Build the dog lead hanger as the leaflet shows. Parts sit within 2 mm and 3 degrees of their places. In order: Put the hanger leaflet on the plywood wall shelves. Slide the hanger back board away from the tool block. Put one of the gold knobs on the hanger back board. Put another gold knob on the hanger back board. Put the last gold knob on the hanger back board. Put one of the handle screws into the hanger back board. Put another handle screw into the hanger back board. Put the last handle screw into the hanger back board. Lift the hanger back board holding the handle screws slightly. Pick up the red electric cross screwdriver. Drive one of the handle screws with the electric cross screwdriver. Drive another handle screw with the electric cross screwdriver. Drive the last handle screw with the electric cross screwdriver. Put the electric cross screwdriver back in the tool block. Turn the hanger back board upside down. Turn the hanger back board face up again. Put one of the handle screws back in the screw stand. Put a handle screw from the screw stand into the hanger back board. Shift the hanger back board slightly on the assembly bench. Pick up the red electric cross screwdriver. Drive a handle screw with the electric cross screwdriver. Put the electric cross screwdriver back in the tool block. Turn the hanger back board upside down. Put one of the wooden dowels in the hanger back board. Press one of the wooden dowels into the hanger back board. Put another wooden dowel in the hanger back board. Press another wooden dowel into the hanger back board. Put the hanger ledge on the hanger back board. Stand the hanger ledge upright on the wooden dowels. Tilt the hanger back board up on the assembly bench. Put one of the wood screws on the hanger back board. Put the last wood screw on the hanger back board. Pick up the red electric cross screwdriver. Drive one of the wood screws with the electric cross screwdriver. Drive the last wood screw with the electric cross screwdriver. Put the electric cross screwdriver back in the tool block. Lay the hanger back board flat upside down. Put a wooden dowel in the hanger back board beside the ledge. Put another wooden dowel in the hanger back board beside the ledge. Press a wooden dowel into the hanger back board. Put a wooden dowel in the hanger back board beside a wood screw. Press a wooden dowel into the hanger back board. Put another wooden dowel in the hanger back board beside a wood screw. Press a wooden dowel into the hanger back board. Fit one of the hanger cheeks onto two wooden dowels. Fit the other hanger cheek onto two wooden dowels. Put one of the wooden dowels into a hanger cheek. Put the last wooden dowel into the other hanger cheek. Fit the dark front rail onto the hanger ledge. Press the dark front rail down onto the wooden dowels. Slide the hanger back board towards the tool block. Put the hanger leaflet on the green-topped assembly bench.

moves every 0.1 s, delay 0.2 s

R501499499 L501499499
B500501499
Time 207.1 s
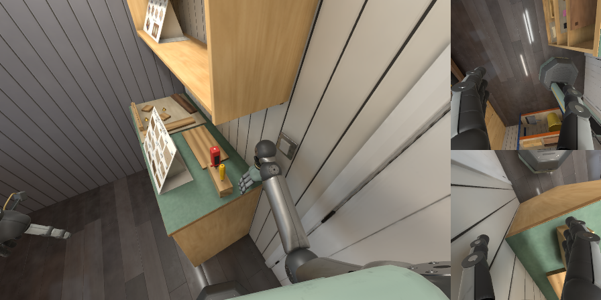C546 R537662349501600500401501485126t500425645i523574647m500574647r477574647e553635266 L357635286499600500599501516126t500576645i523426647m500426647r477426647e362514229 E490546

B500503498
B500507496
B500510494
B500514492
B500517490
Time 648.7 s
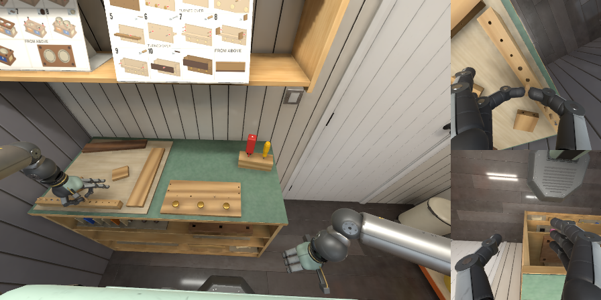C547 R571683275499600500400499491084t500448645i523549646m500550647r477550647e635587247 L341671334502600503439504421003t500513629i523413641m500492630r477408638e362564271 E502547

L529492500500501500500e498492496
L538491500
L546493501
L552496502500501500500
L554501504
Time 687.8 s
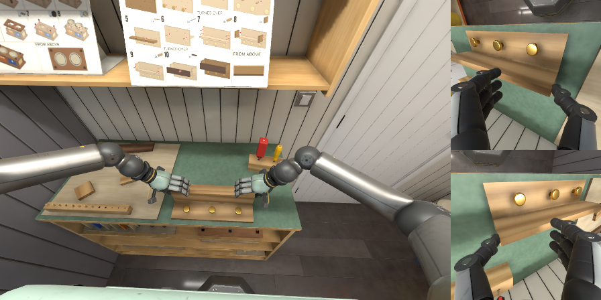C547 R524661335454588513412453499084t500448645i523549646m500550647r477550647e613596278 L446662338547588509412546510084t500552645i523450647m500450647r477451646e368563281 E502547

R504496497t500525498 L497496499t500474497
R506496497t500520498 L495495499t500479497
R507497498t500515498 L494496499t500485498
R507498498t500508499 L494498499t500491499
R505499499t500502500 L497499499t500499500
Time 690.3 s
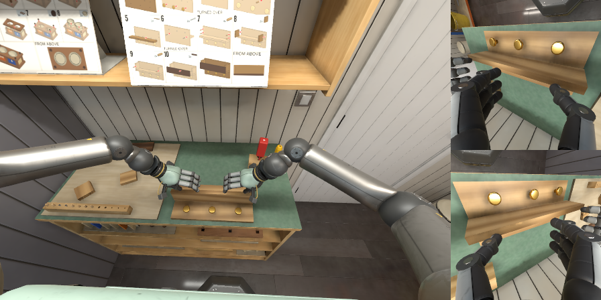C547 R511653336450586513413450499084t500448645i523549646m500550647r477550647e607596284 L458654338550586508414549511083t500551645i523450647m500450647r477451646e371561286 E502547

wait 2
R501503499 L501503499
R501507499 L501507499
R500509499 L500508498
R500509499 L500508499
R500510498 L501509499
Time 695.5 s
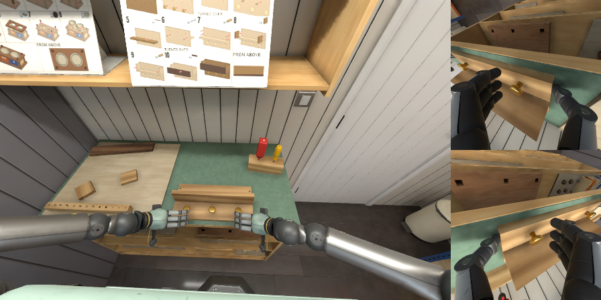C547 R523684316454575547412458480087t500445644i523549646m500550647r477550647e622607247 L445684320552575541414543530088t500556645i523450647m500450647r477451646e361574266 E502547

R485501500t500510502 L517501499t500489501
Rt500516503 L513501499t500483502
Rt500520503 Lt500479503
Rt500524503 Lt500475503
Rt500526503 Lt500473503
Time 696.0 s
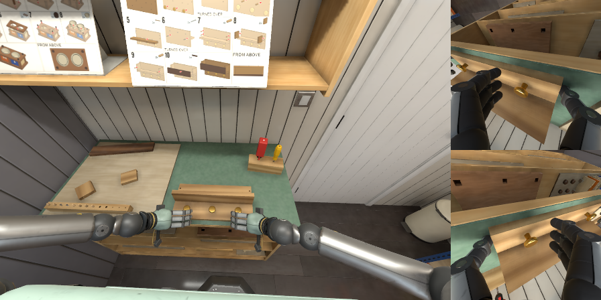C547 R520684317456576547410460482098t500434642i523549646m500550647r477550647e619610248 L448684320549576542413540528098t500566642i523450647m500450647r477451646e363576268 E502547

Rt500529503 Lt500470503
R491499500t500531503 L511499498t500468503
R490490497497497505500t500533502 L511489495496502495500t500466502
R489478494494497506500t500534502 L512477492493502495500t500465502
R488467495489497506500t500536501e504487522 L513467494489502496500t500464501
R488463496486497506500t500538500 L514463496486503496500t500462500
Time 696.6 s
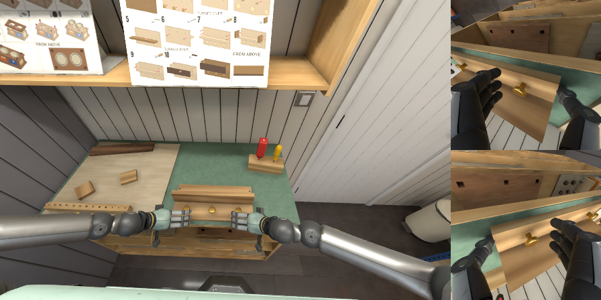C547 R520682315457578545410460483095t500437643i523549646m500550647r477550647e620609248 L447682318548578540413541526094t500562644i523450647m500450647r477451646e362575266 E502547

R488463500483497505500t500540499 L514463500483503497500t500460499
R488468502481497505500t500541499 L514468502482503497500t500459498e506485522
R489470505481498505500t500542498 L514469505482502497500t500459498e510488527
R489471504482499505500t500543497 L514470505482502497500t500458497
R488467502486499504500 L514466502485502497500
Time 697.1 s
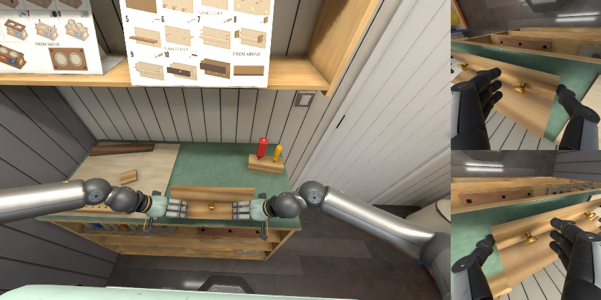C547 R521667316454586521411454495094t500438644i523549646m500550647r477550647e620602263 L447667318548586516412546513094t500561644i523450647m500450647r477451646e361565268 E502547

R488462502490498504500e491483529 L514461501490502497500
R488461504494499505500e495477526 L514461504495502496500
R488465509497499505500e498476522 L514464510498502496500t500459497
R488474519t500541497e494480521 L515473520t500459497
R489484529e489488519 L515484529
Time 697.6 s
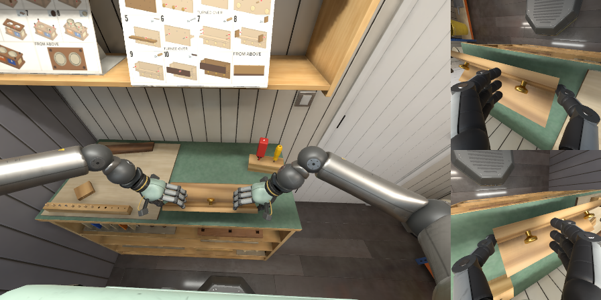C547 R521651318454589503412453505092t500440644i523549646m500550647r477550647e616592277 L447651321547588499412547503093t500560644i523450647m500450647r477451646e363559274 E502547

R489491535t500541496e486495517 L515491535t500458496
R488495537 L516494537
R488499536t500540496 L517498535
R487502535 L518501535
R487505534t500539496 L518505533t500460496
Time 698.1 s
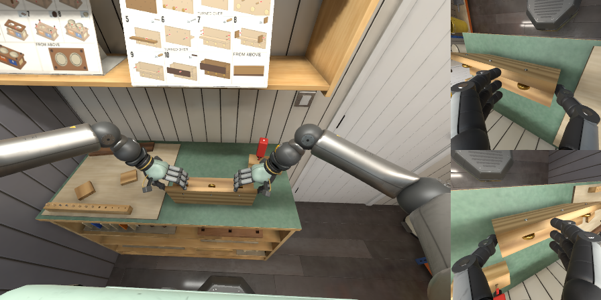C547 R522646335454589502411454505089t500443644i523549646m500550647r477550647e612585287 L447646338546589498411546503090t500558644i523450647m500450647r477451646e368556284 E502547

R486509533 L518508532t500460496
R486513532 L519513531
R486516530 L519516529
R485518526t500536497 L519518524e526510523
R485517520 L519517518e524512520
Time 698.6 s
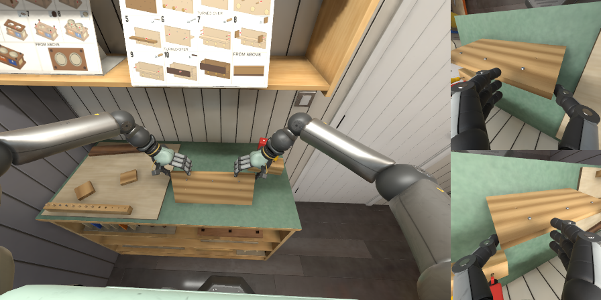C547 R524650354454589502411454505086t500446643i523549646m500550647r477550647e603583295 L447650357545589498411545503088t500556644i523450647m500450647r477451646e379558296 E502547

R487510510t500535498 L517510510500501493500e517511513
R490501502t500535498 L513501503t500462496e508508505
R495497498 L507496499
R501495497t500533498 L501495498t500463496
R506495498 L496495500t500466496
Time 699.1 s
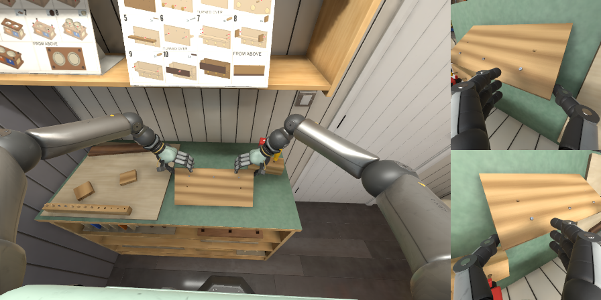C547 R525657361453588502412453505085t500447644i523549646m500550647r477550647e597583298 L447658364547588497412547503086t500554644i523450647m500450647r477451646e387561301 E502547

R509495499t500526497 L493495500t500471496
R511495499t500521497 L490495500t500478497
R512496498t500513498 L489495499t500486498
R508497498t500505500 L493496499t500496500
Rt500492502 Lt500513503
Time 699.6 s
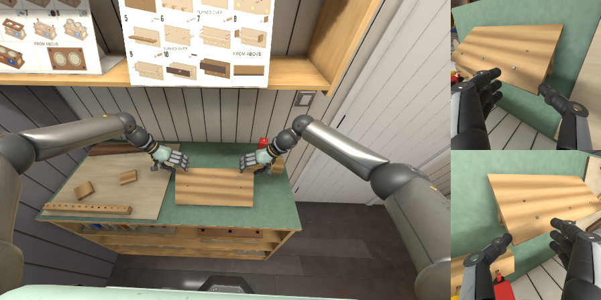C547 R530656361451587502413451504065t500467644i523549646m500550647r477550647e601583296 L442657364550587498413550504063t500531643i523450647m500450647r477451646e385561300 E502547

Rt500480502 Lt500523503
Rt500478501 Lt500523502
R501499499t500483500 L500499499t500517500
Rt500490499
L500498498
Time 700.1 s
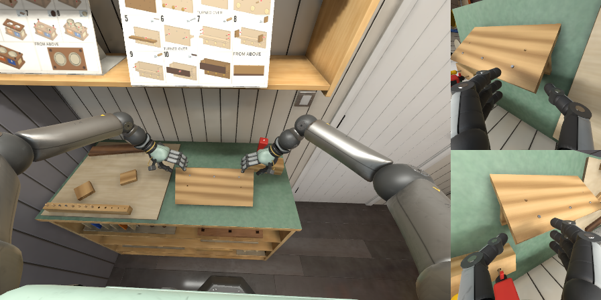C547 R532656361450586502414450504073t500459646i523549646m500550647r477550647e602583295 L440656365550586498414551504074t500542645i523450647m500450647r477451646e384560300 E502547

L500491498t500503500
L500484499
Rt500499500 L501479499
L501478498
L501481499
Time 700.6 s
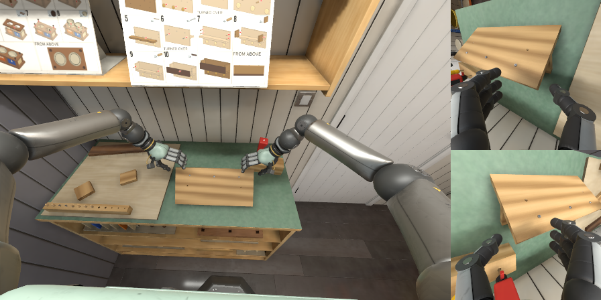C547 R532656361450586502414450504083t500449645i523549646m500550647r477550647e602583295 L440653365551586498414551504083t500551645i523450647m500450647r477451646e383559299 E502547

L501486499
L500492498
hold
hold
hold
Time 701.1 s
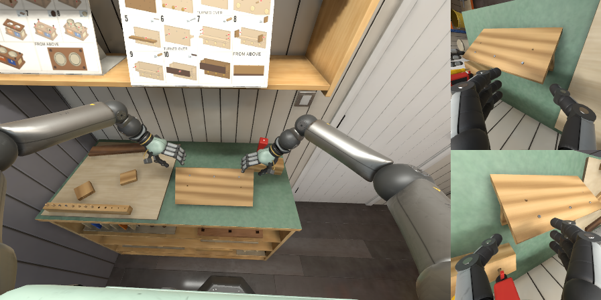C547 R532656361450586502414450504083t500449645i523549646m500550647r477550647e602583295 L440645365550586498414551504084t500552645i523450647m500450647r477451646e382555298 E502547

Lt500501500i500497500m500499500r500497500
Lt500507501i500485500m500494501r500485500
Lt500515502i500470496m500485502r500469496
Lt500518501i500458488m500480500r500460489
Lt500516500i500463484m500483499r500465486
Lt500512498r500476487
Li500489491r500488491
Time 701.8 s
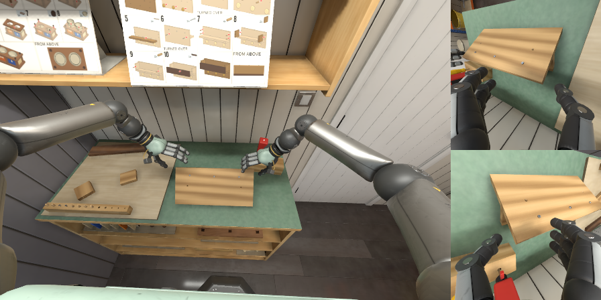C547 R532656361450586502414450504083t500449645i523549646m500550647r477550647e602583295 L440645365551586498414551504110t500564647i523422644m500436648r477422644e382555298 E502547

hold
Lr500497497
R500494498 L504499499
R500484499e502490502 L510499499
R502477498e505483504 L512499498
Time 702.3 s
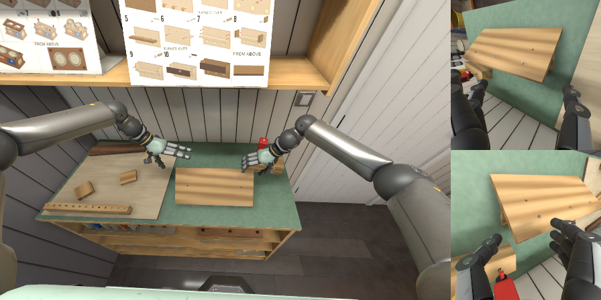C547 R532656361450586502414450504083t500449645i523549646m500550647r477550647e602583295 L440645365551586498414551504126t500575645i523398629m500426647r477401633e382555298 E502547

R503477494500500499500e507481503 L508498498
R505484488500500498500e510483499 Lr500496496
R507495482500500497500e512489495
R511505475500500496500
R514512468500500495500
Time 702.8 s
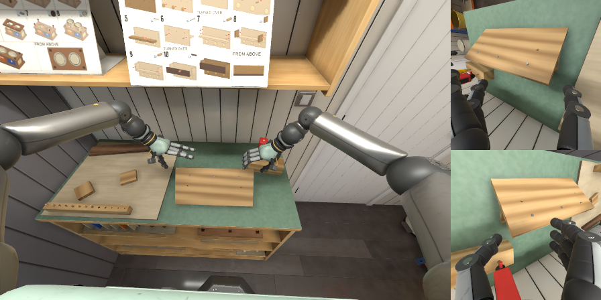C547 R532647360451587503413451504083t500449645i523549646m500550647r477550647e607575295 L444645365551586498414551504126t500576645i523398629m500426647r477400632e382556299 E502547

R518516461499500494500
R520519455499500493500
R521520452500500492500
R521521451500500492500
R521520452499500492500
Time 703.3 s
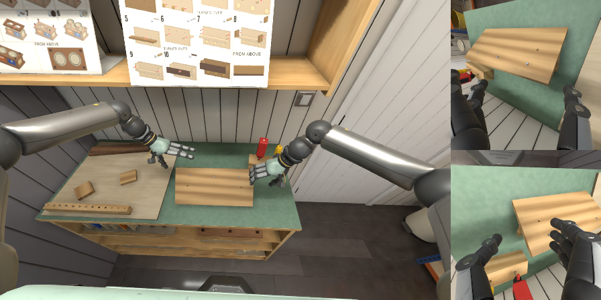C547 R541653341460592502408460505083t500449645i523549646m500550647r477550647e617577285 L444645365551586498414551504126t500576645i523398629m500426647r477400632e382556299 E502547

R521521452499500491500
R521521452499500490500e512500483 L500500499
R521521451499500491500
R521521452499500491500
R521521452500500492500
